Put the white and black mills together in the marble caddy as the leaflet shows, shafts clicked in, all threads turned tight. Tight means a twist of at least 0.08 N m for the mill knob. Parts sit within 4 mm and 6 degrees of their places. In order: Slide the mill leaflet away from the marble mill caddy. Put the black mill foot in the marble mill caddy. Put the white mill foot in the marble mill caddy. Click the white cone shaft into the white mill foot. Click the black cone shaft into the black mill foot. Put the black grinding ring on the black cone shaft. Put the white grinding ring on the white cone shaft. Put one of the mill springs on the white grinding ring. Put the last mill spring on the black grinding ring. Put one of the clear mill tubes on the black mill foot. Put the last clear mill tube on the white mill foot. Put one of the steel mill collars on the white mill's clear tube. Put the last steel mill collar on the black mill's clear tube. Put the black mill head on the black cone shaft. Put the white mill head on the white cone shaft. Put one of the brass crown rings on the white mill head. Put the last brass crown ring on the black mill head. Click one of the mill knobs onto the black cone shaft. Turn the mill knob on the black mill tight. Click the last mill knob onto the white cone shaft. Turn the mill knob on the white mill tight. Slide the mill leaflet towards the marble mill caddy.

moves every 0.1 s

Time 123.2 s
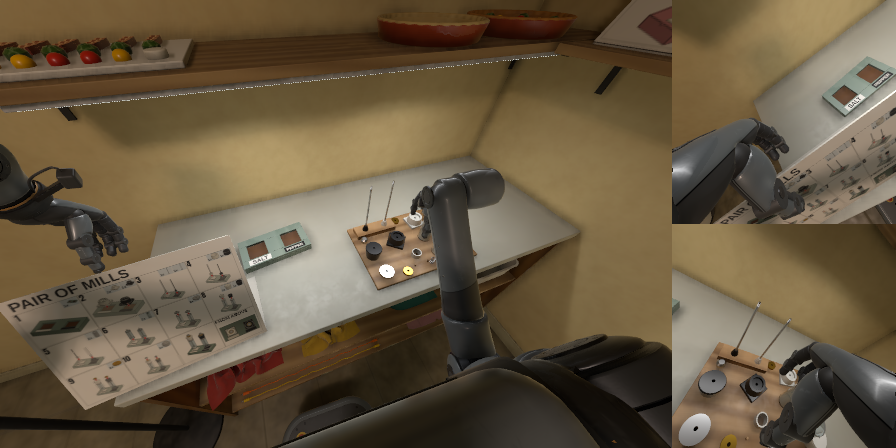C547 R560614364496600499503501600047t517502624i527587625m506544574r487540567e565620270 L386587315517591463540459418060t517491624i527415625m506415625r484415621e373533225 E484547

R495531539501518502500t500509500i499492500e495497513 L502483468505491502500
R496532538501518503500t500499500i500503500m500500501r500500501 L503488469503494501500
R496533531502517506500e492499508 L502493475502496501500
R499534521502515508500e501500499 L501497483
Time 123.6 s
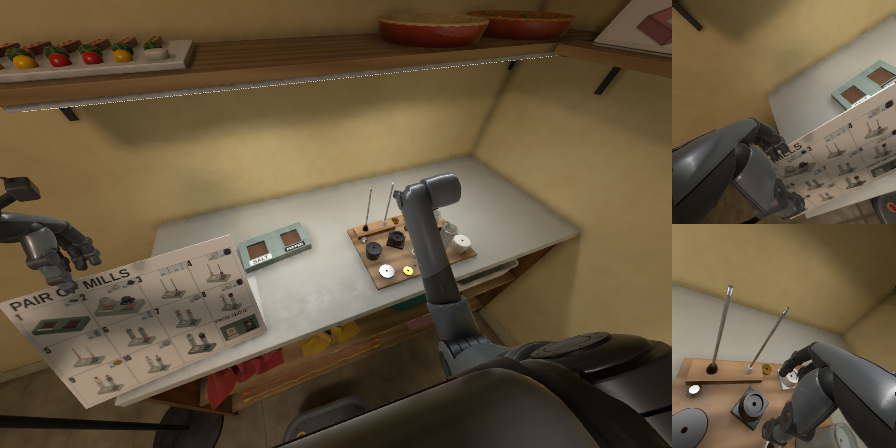C547 R557628381490599501529502596044t517505624i527587625m506544575r487540567e562619277 L387582303517594470549466420060t517491624i527415625m506415625r484415621e378523209 E484547

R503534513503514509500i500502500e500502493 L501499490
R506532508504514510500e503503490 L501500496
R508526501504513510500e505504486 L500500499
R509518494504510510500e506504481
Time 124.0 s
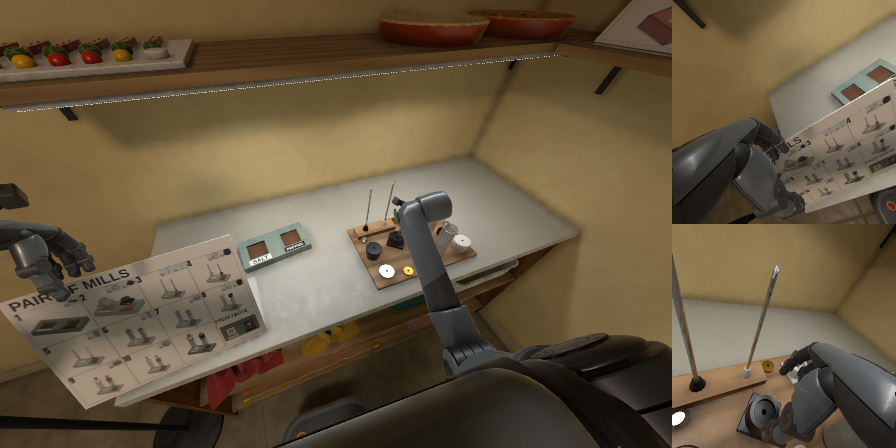C547 R559641384476597509548504588046t517504624i527589625m506544575r487540567e564619272 L388581300517594470550466420060t517491624i527415625m506415625r484415621e379521206 E484547

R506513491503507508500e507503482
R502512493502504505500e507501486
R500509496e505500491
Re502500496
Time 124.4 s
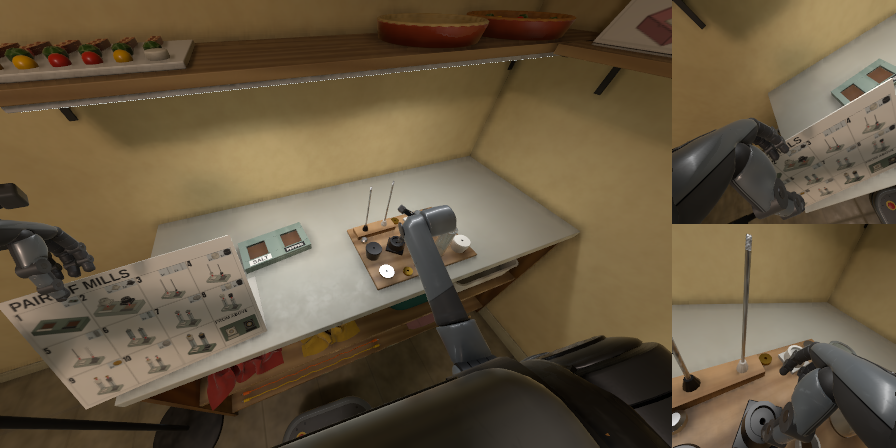C547 R560646382469594514553505584046t517504624i527589625m506544575r487540567e566620267 L387581300517594470550466420060t517491624i527415625m506415625r484415621e379521207 E484547

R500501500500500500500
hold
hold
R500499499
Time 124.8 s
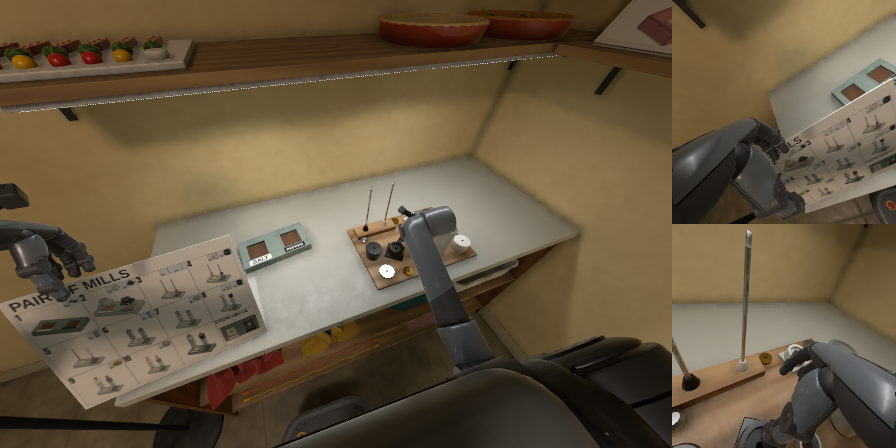C547 R561647382469594514553505584046t517504624i527589625m506544575r487540567e567620266 L387581300517594470549466420060t517491624i527415625m506415625r484415621e379521207 E484547

R499494498
R499490496500498500500
R497492489500494500500
R495498482500492501500
